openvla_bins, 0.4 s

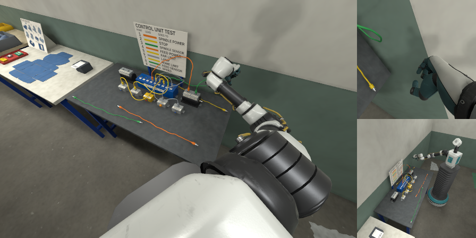R 317 -227 712, 53 48 70, 28 -88 38, 10, tips 17 29 106, 18 65 108, 6 43 74, -10 41 66, -21 39 60. Base. Head -33 55. Camera 730, 0 -57 -82

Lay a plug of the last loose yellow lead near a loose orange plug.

135 150 158 132 115 155 29 128 128 128 128 128 128 128 128 128 128 128 128 128 128 128 128 128 128 128 128
